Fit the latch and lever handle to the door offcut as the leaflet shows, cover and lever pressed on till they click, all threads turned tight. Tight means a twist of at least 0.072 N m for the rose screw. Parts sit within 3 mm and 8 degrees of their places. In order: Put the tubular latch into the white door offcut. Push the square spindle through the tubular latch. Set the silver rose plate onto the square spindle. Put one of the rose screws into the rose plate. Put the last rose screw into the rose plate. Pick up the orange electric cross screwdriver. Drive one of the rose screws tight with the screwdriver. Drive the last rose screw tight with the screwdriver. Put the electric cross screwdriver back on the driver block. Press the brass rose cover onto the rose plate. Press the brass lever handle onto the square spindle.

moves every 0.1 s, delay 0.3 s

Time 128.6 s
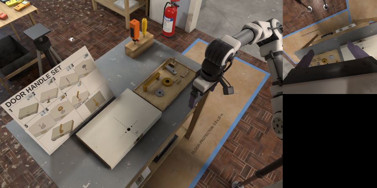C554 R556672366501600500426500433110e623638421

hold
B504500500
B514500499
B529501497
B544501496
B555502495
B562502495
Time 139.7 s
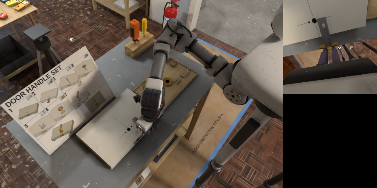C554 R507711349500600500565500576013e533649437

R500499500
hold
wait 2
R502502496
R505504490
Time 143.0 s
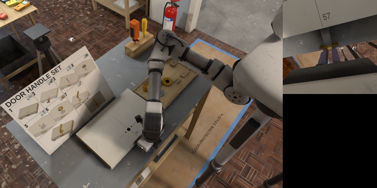C554 R508729339499600500564500577013e524655426

R485500512
R489500509
R492500507
R494500506
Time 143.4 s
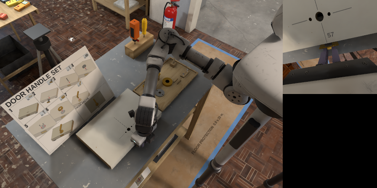C554 R501729345499600500564500577013e526656430

hold
hold
hold
R499500501
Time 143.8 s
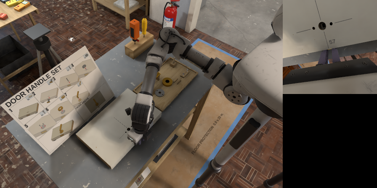C554 R498729347499600500564500577013e527657432

R500500500501500500513
R501500500
hold
hold
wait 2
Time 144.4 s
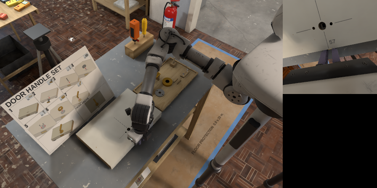C554 R498729347500600501564500577013e527656432

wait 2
R503497497
R505492495500500500506
R505480495
R504470501
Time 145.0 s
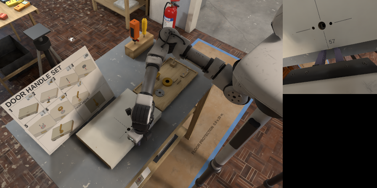C554 R498729347500600501564500577026e527656432

R508467517
R513471535
R517481548e538495542
R519489553e543502545
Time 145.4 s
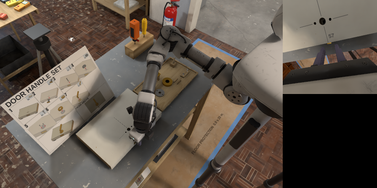C554 R500722345499600501564500577032e528652431

R520495555
R520497556
R521498557
R521499557
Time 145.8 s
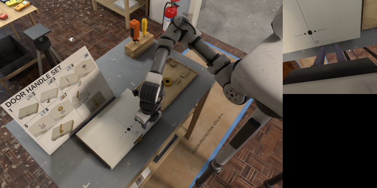C554 R506713362499600500564500577032e542650446

R520498556
R520498556e560513524
R520498556500501499500
R520498556
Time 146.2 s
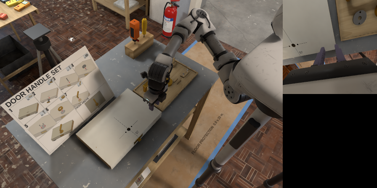C554 R515712388499600500564500577032e570653464

R520498556
R521497556
R521498556
R520498556
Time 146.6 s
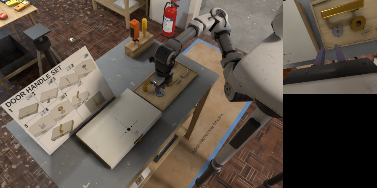C554 R523711407500600499565501576032e589657469

R520498556e545513495
R520497556e542513494
R520497556e537508492
R520498555e535489488
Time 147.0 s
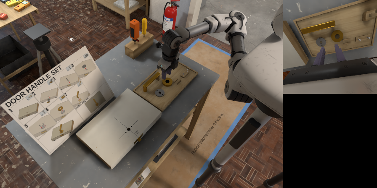C554 R531710430500600499565501576032e612662470

R519499551e529486488
R516499545e522493491
R512502535e512506496
R509506525e508508498
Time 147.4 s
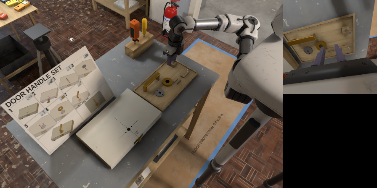C554 R539710452500600499565501576032e628664466

R505508514e504505499
R502509505
hold
hold
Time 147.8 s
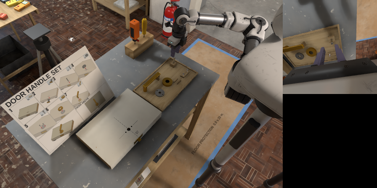C554 R544710467500600499565501576032e635664464

hold
hold
hold
R499504499500500500490
R500508499
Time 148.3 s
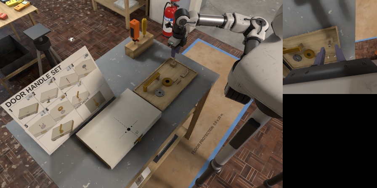C554 R545713468500600500565500576032e635665464

R500512499
R500515500
R500516500
R500515499
R500511499
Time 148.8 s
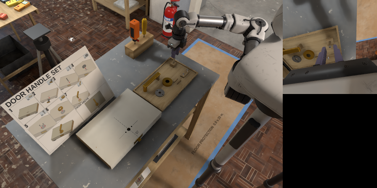C554 R545715468500600500565500576022e635666464

R500507500
R500504501
hold
hold
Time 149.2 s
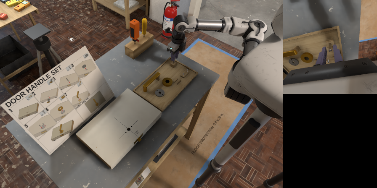C554 R545721468500600500565500576022e635669464

hold
hold
R500499500500500500493
R500499500500500500478
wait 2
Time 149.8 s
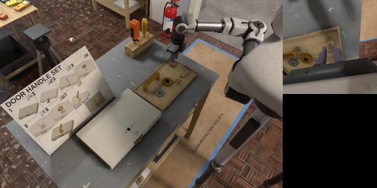C554 R545722468500600500565500576022e635669464

hold
hold
hold
hold
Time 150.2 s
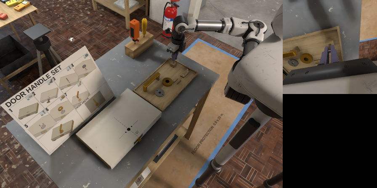C554 R545722468500600500565500576007e635669464

hold
R500495500
R500489500
R500479500
R499472497
R490474482
R481482464
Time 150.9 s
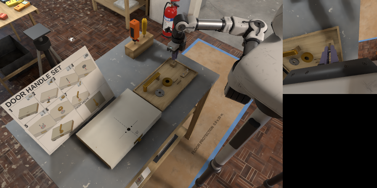C554 R545719468500600500565500576007e635668464

R474490453
R473494450e466490509
R473495450e462492509
R473495450
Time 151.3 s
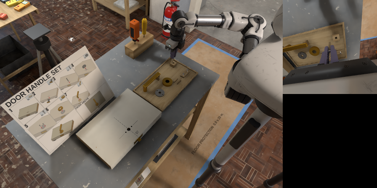C554 R540710459500600500565500576007e631662465

R473495450
R473496449
R473496450
R473495450
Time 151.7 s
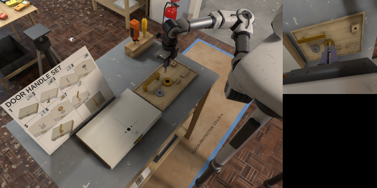C554 R528707436500600500565500576007e612656469

R473495450
R473495450e445490490
R473496450
R473495450
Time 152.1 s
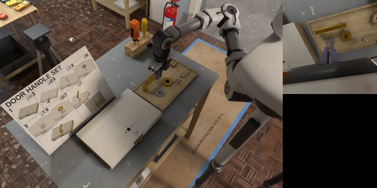C554 R517706416500600500565500576007e591650468

R473495450
R473495450e448494477
R473495450e445508476
R473495450e447510474
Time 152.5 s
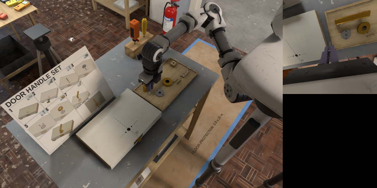C554 R507704399500600500565499576007e575647463

R474496450e451504469
R474496452
R476497456
R479498461499499501500
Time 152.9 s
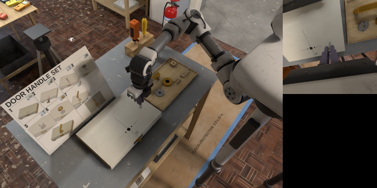C554 R496702379501600500565499576007e553647453

R484502470
R489505479
R494507490
R498507497
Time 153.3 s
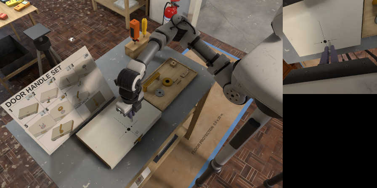C554 R487701361500600500564500577007e537646439

R500505500
hold
hold
hold
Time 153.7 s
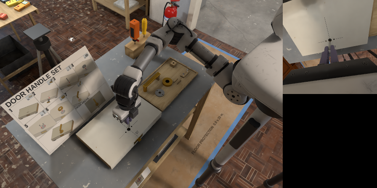C554 R485704358500600500564500577007e533647435

hold
R500504500
R499509501
R499515501
R500518501
R500517500
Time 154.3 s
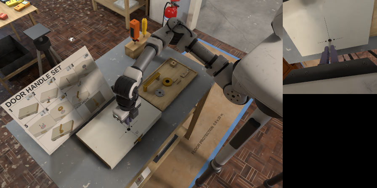C554 R485706358500600500564500577007e533648435

R500514500
R500511500
R500510500
R500513500
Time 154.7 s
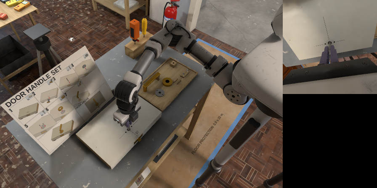C554 R485712358500600500564500577007e532650436

R500516500
R500515500500501500500
R500510500
R500505500
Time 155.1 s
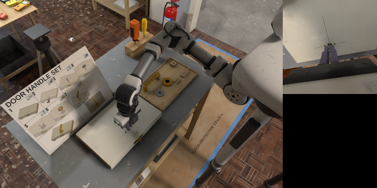C554 R485718358500600500564500577007e531653436

hold
hold
R500501500
R500500500500500500513
hold
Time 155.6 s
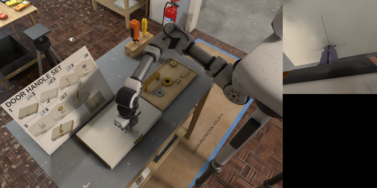C554 R485720358500600500565500576007e531654436

hold
hold
hold
hold
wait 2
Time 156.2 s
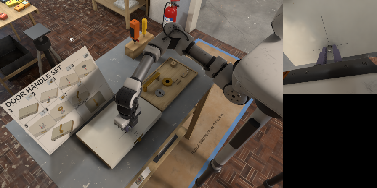C554 R485720358500600500565500576020e531654436

R500494500
R500488500500500500540
R501477502500500500540
R504472506500500500540
R514478522500500500537e519492518
R525491538e532498533
R531502549e541504541
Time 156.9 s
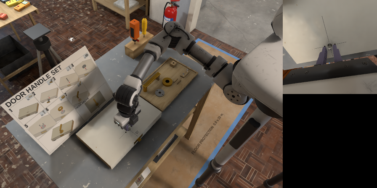C554 R485714358500600500565500576034e533650437

R532506550
R532509550
R532510550
R532510550
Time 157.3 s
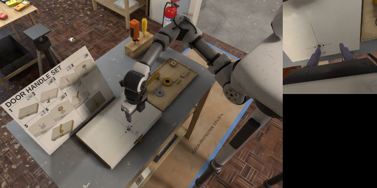C554 R493710371499600500565501576064e543650447

R532509549
R532510549
R531511548e559514519
R528513545501500499500e555515515
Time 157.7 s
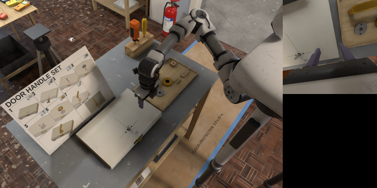C554 R506714391499600499565501576064e564652461

R524515538
R516519525
R508522512
R502519504
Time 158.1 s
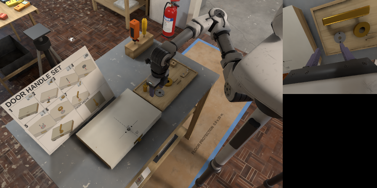C554 R519718410499600499565501576064e588658469

R500513501
R500506500
hold
hold
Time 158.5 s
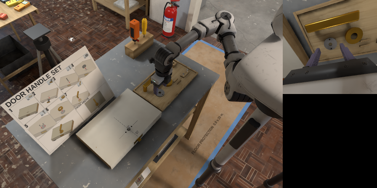C554 R523726417500600500565500576064e596662471

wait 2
R500504500500500500496
R500508500
R501512500
R501513501
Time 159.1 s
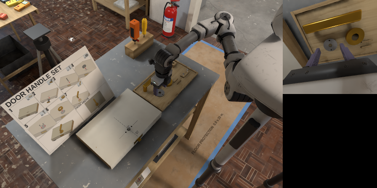C554 R523727417500600500565500576064e596662471

R501511501
R500508501
hold
hold
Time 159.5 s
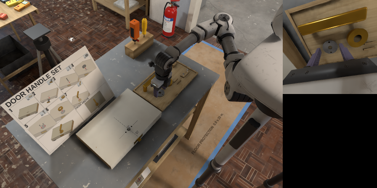C554 R523733417500600500565500576060e596665471

R500500500
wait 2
R500500500500500500460
R500500500500500500460
R500500500500500500460
hold
R500500500500500500460
R500500499500500500490
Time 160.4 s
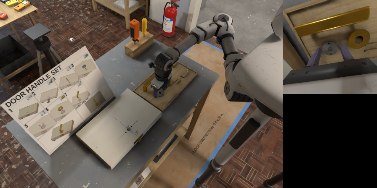C554 R523734417500600500565500576060e595665471

R500500500500500500490
R500500500500500500490
hold
hold
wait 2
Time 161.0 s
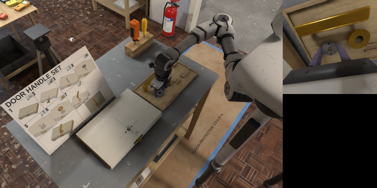C554 R523734417500600500565500576048e595665471

hold
R500495500
R500489499500498500500
R498480496500493500500
R495474491500487500500
R488474482500481500500
R483479473500476500500
R478484467500472500500
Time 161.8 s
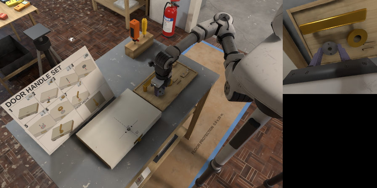C554 R523730416500600500562500579048e595663471

R476485463500469500500e452499490
R474485459500468500500
R472485455500468500500
R470484453500468500500
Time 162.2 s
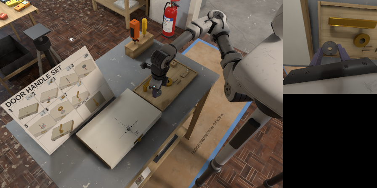C554 R515720405500600500529500596048e578659468

R470484453500468500500
R470484454499468500500
R471485454499468501500
R473486457500468501500
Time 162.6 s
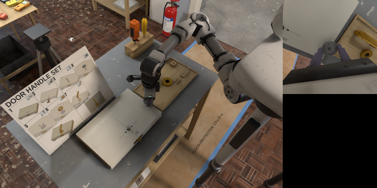C554 R506715390500600501490500599048e561658461

R475488461500469501500
R480490469500473500500
R484493475500477500500
R487497479500484501500
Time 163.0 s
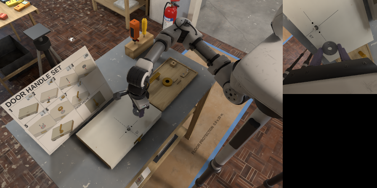C554 R493708370500600500443500582048e538656445

R489501483500491501500e486505485
R493505490499496500500
R497507496
hold
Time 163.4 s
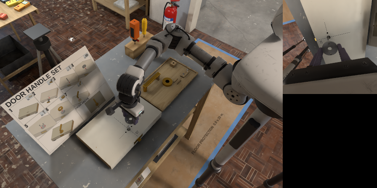C554 R487706360500600501423500564048e532656438

R500502500
hold
hold
hold
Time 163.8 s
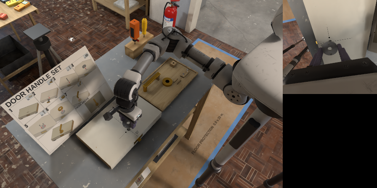C554 R485708358500600500421500561048e530659436

R501504500
R500508500
R500513500
R500515500
R500515500
R500513501
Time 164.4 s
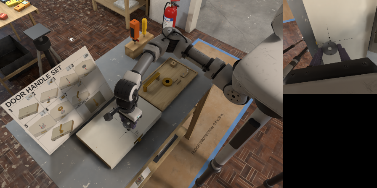C554 R485710358500600500421500561048e530660437

R500514501
R500516500
R499515499
R500512500
